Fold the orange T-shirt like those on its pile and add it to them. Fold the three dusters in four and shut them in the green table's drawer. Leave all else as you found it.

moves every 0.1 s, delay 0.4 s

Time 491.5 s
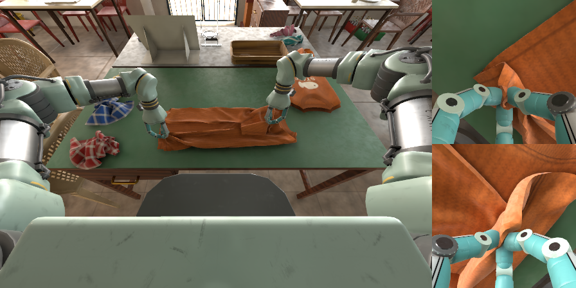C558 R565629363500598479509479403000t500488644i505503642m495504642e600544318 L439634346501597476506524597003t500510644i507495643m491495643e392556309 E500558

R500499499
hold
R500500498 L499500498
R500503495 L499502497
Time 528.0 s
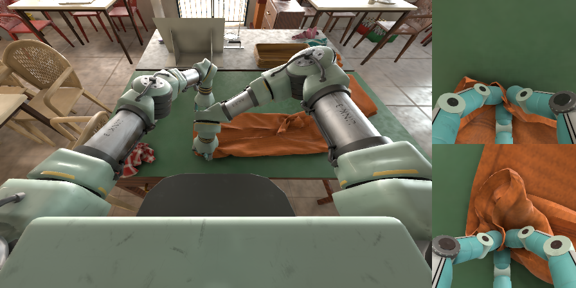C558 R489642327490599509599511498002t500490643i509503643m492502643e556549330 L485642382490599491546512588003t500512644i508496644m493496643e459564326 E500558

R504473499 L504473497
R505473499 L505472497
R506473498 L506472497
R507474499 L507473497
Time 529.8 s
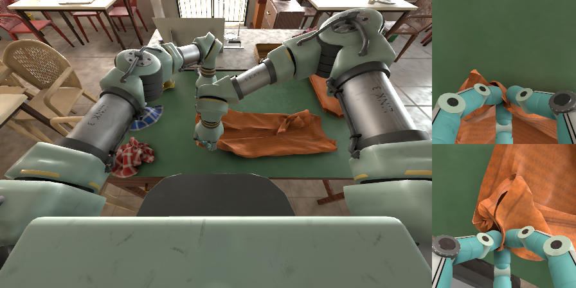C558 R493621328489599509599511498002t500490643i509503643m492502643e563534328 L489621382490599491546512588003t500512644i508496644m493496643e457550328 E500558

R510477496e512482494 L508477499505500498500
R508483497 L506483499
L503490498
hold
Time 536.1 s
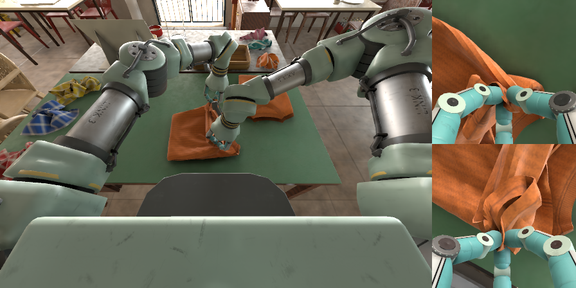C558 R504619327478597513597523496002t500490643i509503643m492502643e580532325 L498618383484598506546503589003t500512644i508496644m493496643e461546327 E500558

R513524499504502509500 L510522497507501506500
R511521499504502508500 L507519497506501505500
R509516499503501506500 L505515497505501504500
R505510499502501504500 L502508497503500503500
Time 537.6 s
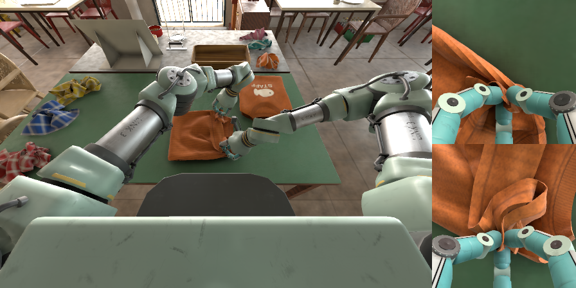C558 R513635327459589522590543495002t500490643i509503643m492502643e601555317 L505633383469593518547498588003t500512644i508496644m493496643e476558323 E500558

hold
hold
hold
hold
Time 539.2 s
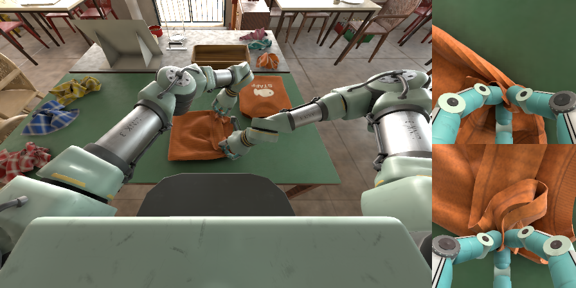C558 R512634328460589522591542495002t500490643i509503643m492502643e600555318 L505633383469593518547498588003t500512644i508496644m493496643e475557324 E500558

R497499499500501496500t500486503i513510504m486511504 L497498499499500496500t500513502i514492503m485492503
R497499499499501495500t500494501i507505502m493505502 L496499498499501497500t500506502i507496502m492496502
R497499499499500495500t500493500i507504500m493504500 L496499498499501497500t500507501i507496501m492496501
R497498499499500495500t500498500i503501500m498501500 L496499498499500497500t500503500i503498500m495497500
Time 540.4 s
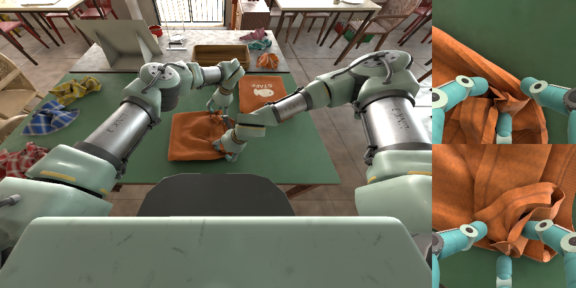C558 R510635328476595519596525493045t500469647i526515647m474515647e585547325 L502634383482597514547496588045t500531647i526485647m473484647e464557327 E500558

R515500501 L514500496501500501500
R522501500 L521501496502500502500m499499500
R525501500 L525501497502500502500
R527500499500501500500t500499500 L526500497502500502500m499500500
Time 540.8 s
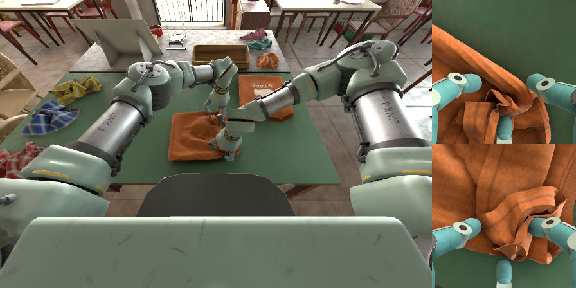C558 R509635329485598516598516492057t500464647i532518647m468518647e580544326 L502634382489599511546496589056t500537647i531482647m469482647e460557327 E500558

R527496499499503499500 L525496497503498500500
R525491498499505498500t500499500i501501500m499500500 L524491497503496498500t500501500i501499500
R519486497499508497500t500499500e512487494 L519485498502492496500
R513483497498511498500t500499500m499501500e508486495 L513482499501489494500t500502500i502499500m499499500
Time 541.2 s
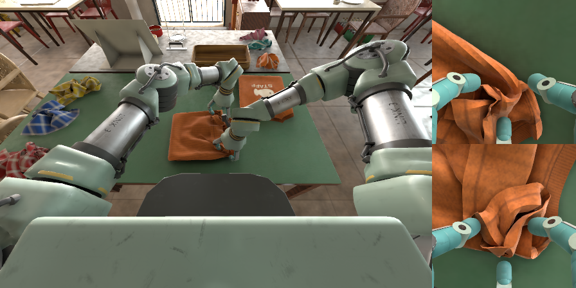C558 R515635329485598516598516492058t500463647i532519647m468519647e584544325 L507634382487598512546495588058t500537647i532482647m468481647e466558326 E500558

R506481497498515499500m499501500 L506481498500485493500
R502481497497517500500t500499500i501500500m499501500 L500481498499482493500m498499500
R498481498497519500500 L497481499498480492500
R496481498496519500500t500498500i502501500m499501500 L495481498497480492500t500501500i501499500
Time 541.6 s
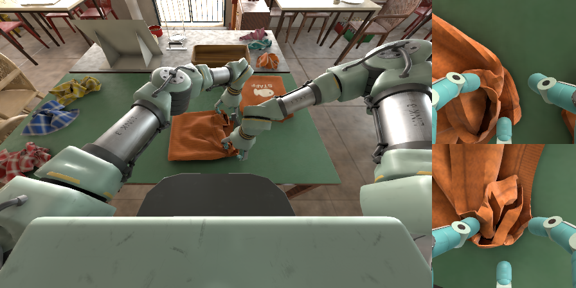C558 R523633329487598515598515487059t500462647i533519647m467519647e591542322 L515633382487598514543492590059t500538647i532481647m468481647e473558324 E500558

R494480498496520500500 L493481498497479492500
R492479498497520500500m498501500 L491480498497479492500t500501500i501499500m499499500
R489478498497520501500 L488479498497479492500
R487479498497519501500m499500500 L486480499497480492500
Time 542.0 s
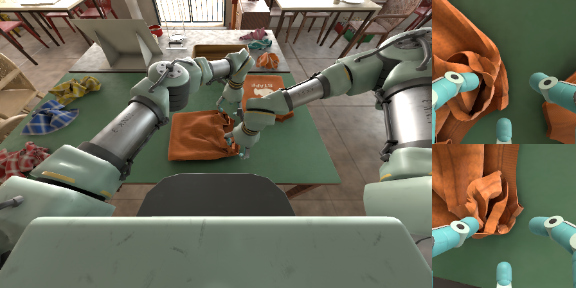C558 R525626329491599514593513467061t500461647i533519647m466520647e593537321 L517626382493599511522490597062t500539647i534481647m466480647e471554325 E500558

R486481498497517501500 L485482498497483494500
R487485498498513500500 L487485498498486495500
R491490499498508500500 L491490498499491497500
R495495499499504500500
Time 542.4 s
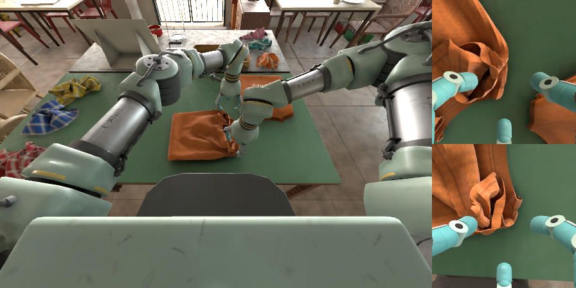C558 R523621328493599512585512449064t500460647i535520647m465520647e591535322 L515621382499600508501492600064t500540647i534480647m465480647e466552326 E500558

R498497499
L499498498
hold
hold
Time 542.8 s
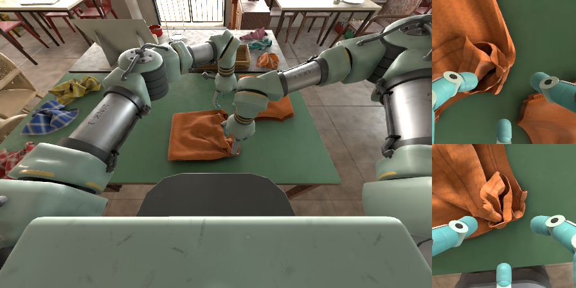C558 R519616328495599511575511435064t500460647i535520647m465520647e588534323 L511616382504600506483495598064t500540647i535480647m465480647e460549328 E500558

R498499499 L498499498
R497499499 L496499498 B500499500
R495499499 L495499498 B500497500
R494499499 L493499498 B500494500
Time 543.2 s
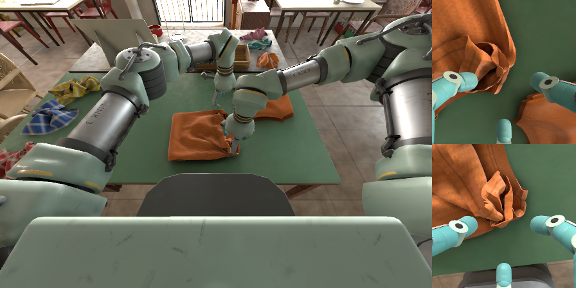C558 R519615328494599510574511434064t500460647i535520647m465520647e588534323 L511616382505600506482495598064t500540647i535480647m465480647e459549328 E500558

R492499498 L491499498 B501492500
R490499498 L489499498 B501491500
R488499498 L487499498 B501490500
R485499498 L485499498 B500488499
R483499498 L483498497 B500487499
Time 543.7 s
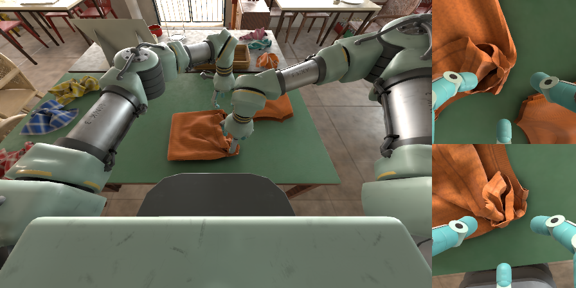C558 R518615328495599510574511434064t500460647i535520647m465520647e587534323 L510616381505600506482495598064t500540647i535480647m465480647e458549328 E500558

R482499498 L482498497 B501486500
R481499498 L480498497 B501485500
R480499498 L479499498 B501484500
R479499498 L479499498 B501483500
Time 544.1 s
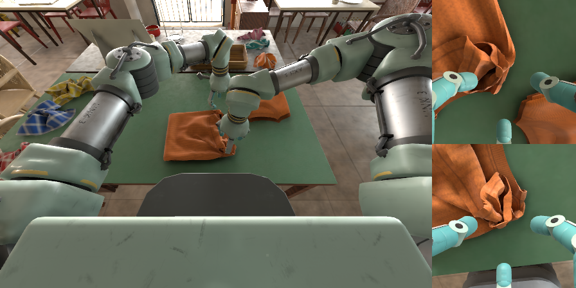C558 R514615328494599510575511434064t500460647i535520647m465520647e583534324 L506616381505600506482495598064t500540647i535480647m465480647e453549328 E500558

R479498497 L479498497 B501483500
R478499497 L479498497 B501483499
R478499498 L478498497 B501484499
R478499498 L478499497 B501484500
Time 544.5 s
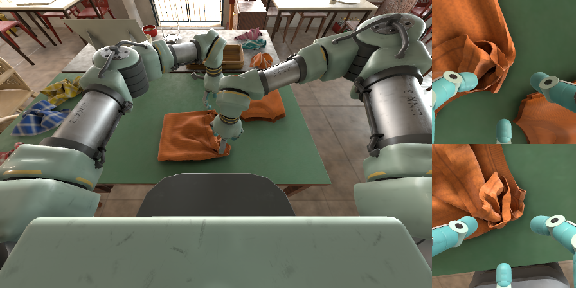C558 R508616327495599510575511434064t500460647i535520647m465520647e577534326 L500616381505600506482495598064t500540647i535480647m465480647e447548328 E500558

R479499498 L478499497 B500484500
R480498498 L480499497 B500485500
R482498497 L482498497 B501486499
R484498498 L483498497 B501487499
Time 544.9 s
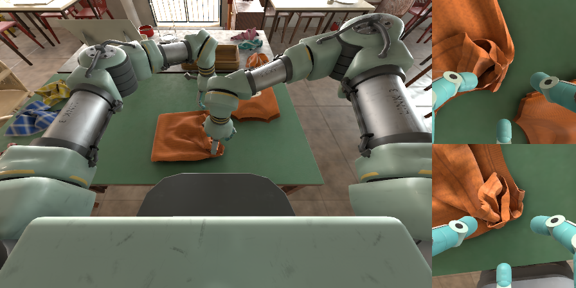C558 R501616327495599510574511434064t500460647i535520647m465520647e570535328 L493616380505600506482495598064t500540647i535480647m465480647e440548328 E500558

R485499498 L485499498 B501488500
R487500498 L486499498 B500490500
R488499498 L488498498 B500492500
R491499498 L490498498 B500494500
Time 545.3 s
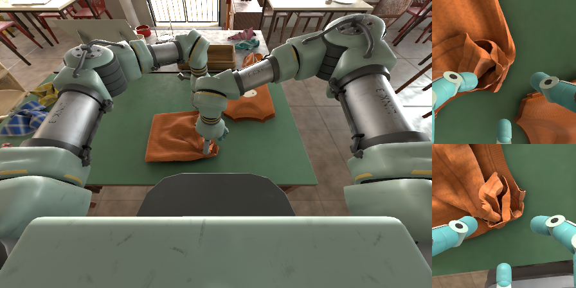C558 R494615327494599510574511434064t500460647i535520647m465520647e564535328 L487616380505600506482495598064t500540647i535480647m465480647e434548327 E500558

R493498498 L492498498 B501495500
R495499499
hold
hold
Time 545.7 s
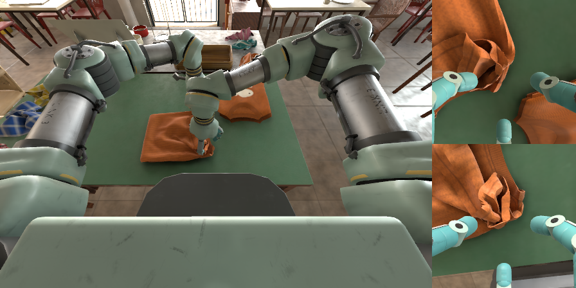C558 R490616326494599510574511434064t500460647i535520647m465520647e559536328 L482616380505600506482495598064t500540647i535480647m465480647e429547326 E500558

hold
hold
hold
hold
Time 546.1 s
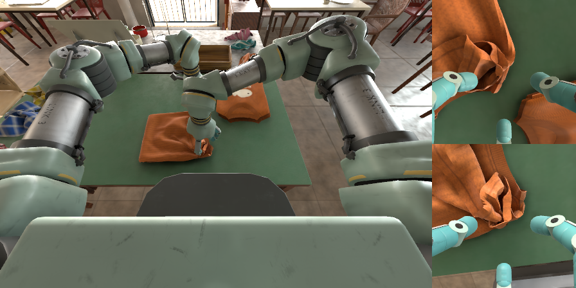C558 R488616326494599510574511434064t500460647i535520647m465520647e557536329 L480616380505600506482495598064t500540647i535480647m465480647e428547326 E500558

R503511499501501503500 L499510499497498506500t500502500i502499500m498499500
R504523499502501505500 L497522499493497512500t500504500i503498500m497499500
R506533498503502507500 L496532499490495516500m497498500
R506534499503502507500 L497532499490495517500m498499500
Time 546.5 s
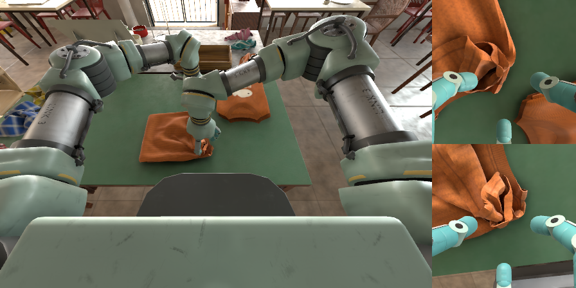C558 R488615326495599510574511434064t500460647i535520647m465520647e558536329 L480616380505600506482495598064t500540647i535480647m465480647e428547326 E500558

R505525498502502506500 L498523498493496513500
L499511498
hold
hold
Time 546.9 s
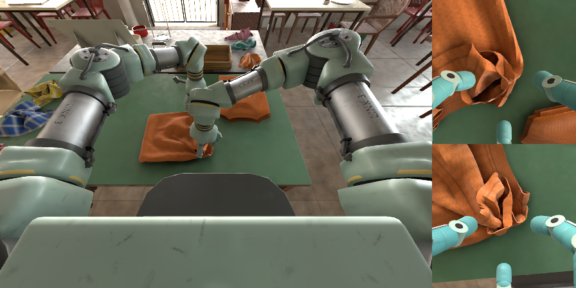C558 R489623326490599512573516433065t500460647i535520647m465520647e560541329 L479623380493600498478501598070t500543647i537478647m463478647e436549328 E500558

hold
hold
hold
hold
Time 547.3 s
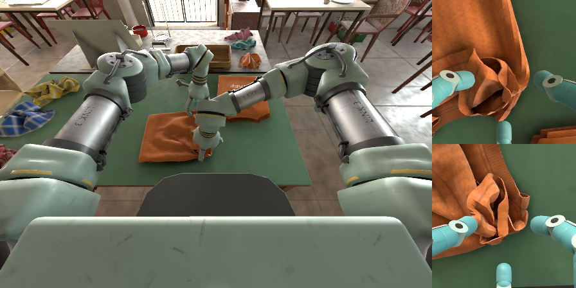C558 R490628326486598514571520433065t500460647i535520647m465520647e563547329 L478627379484598493476503597071t500544647i537478647m462478647e446552328 E500558

R501499499 L502499498
hold
R501499499
hold
hold
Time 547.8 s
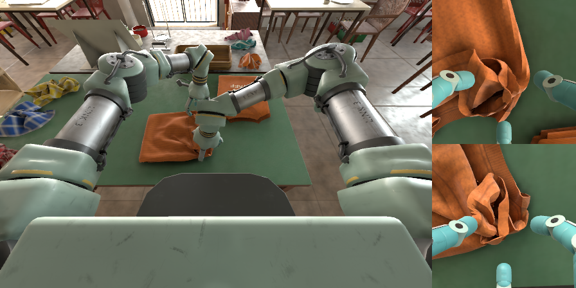C558 R490628326486598513571520433065t500460647i535520647m465520647e563547329 L478627379484598493476503597071t500544647i537478647m462478647e446552328 E500558

R501501499t500498500i501501500m499501500 L502501499501498500500
R501503499t500497500i503502500m497502500 L505504500501496500500t500501500i502500500m499499500
R500507499 L508508500501493500500
R500510500t500498500 L509511500501491501500
R500512500 L508512500501492501500
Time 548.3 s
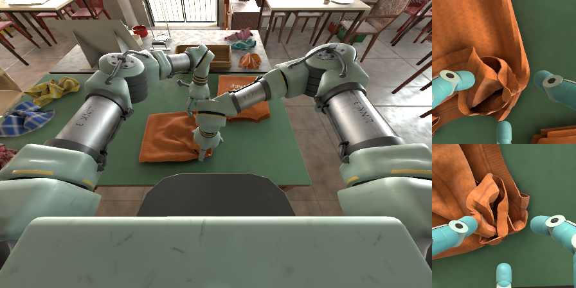C558 R490628326486598513571520433065t500460647i535520647m465520647e563547329 L478628379484598493476503597071t500544647i537478647m462478647e447552328 E500558

R500512500 L504513499502494501500
R500512499 L502513498501497500500
R500512499 L500512498
R499512499 L499511498
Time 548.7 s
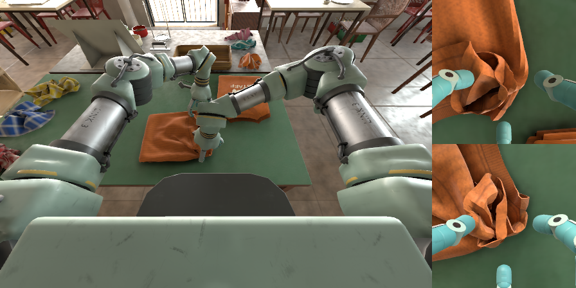C558 R490630326486598513571520433070t500457647i537522647m462522647e563549329 L480630380485599493470502595073t500544647i539478647m462478646e450555328 E500558

R500512499 L499511498
R500512499 L499510498
R500511499 L499509498
R499509499 L499508497
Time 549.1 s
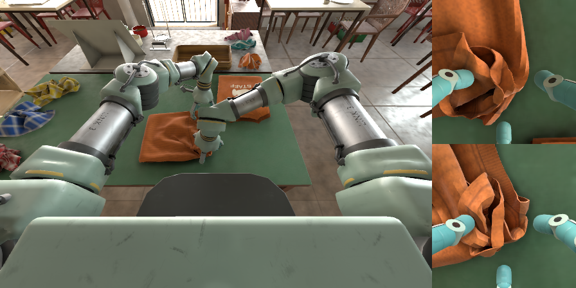C558 R490634326486598513571520433071t500457647i538522647m462522647e563552329 L482635380484598493465501594073t500545647i539478647m462478646e452558328 E500558

R499507499 L499506497
Li499499499
R500502499t500499500
L500500498
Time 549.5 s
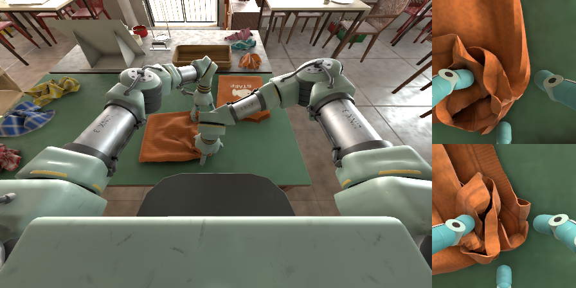C558 R490639326486598513571520433071t500457647i538522647m462522647e563555329 L481638380484599493465501594073t500545647i539478647m462478646e453561327 E500558

hold
hold
Ri501500500 Li499499501
Rt500502499i497498499m503498499 Lt500497499i498501500m502502500
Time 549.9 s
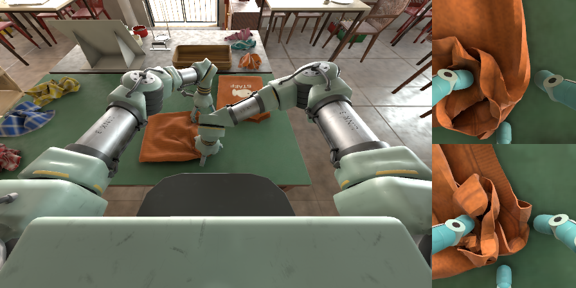C558 R490641327486598514571520433071t500456647i538522647m462522647e562557329 L481640380484598493465501594073t500545647i539478646m462478646e454562327 E500558

Rt500509499i489494498m511494498 L499500497t500491498i491505499m509506498
R499500500t500517496i479488494m521488494 Lt500483496i480511495m520512495
R499500500t500527492i468482486m532482487 L498500497t500474492i468518488m531518487
Rt500497501i506503502m495503502 Lt500504502i502498502m495497502
Rt500487504i517509505 Li514492505m484491505
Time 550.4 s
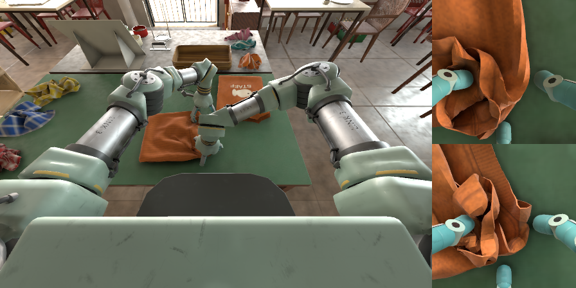C558 R490641327486598514571520433068t500457646i536521646m463521646e562557329 L481640380484599493465501594071t500543647i539478646m462478646e454562327 E500558

Rt500480506i526515508m476513508 Li523486508m475486508
Rt500487502i512507502m489506502 Li517490503m490494502
Rt500492501i505503501 Lt500502500i511494501
hold
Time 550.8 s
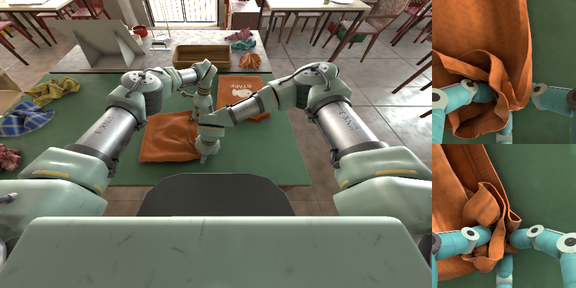C558 R490641327486598514571520433044t500467645i525514645m476514645e562557329 L481641380484599493465501594047t500534646i526485645m473485645e453562327 E500558

Rt500504500i497499500m502499500 Lt500496499i497502499m503501500
R499500499t500505499 Lt500487496i482511495m515508496
Rt500506499 L499501497t500476492i467519488m528516488
R499500499t500504499i496498499m504498499 Lt500471489i462522482m535520482
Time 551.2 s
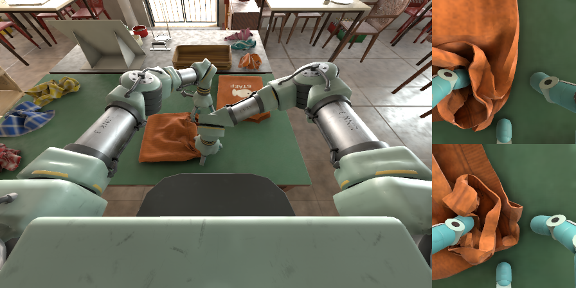C558 R489641327486598514571520433067t500455647i535520647m466520647e562557329 L481640380485599493465501594069t500540647i541476648m465480647e453562327 E500558

Rt500512497i485492496m514492496 L499499498t500510503i507496503m489494503
Rt500521494i475486490m525486490 Li521488509m477487510
Rt500521494i476486490m524486490 Lt500526508i528483510m470482511
Rt500493502i511506503m489506503 Lt500510502i515491503m487492503
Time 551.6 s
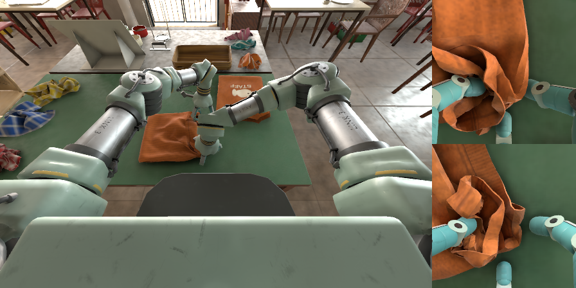C558 R489641327486598513571520433061t500460647i533519646m468519646e562557329 L481641380485599493465501594014t500518640i514492638m489493637e453562327 E500558

Rt500483505m480511507 Lt500502500i508495501
Rt500479505i521512507 Lm496498500
Rt500487502i509505502 Li501499500m496498501
Rt500492502 Lm496498501
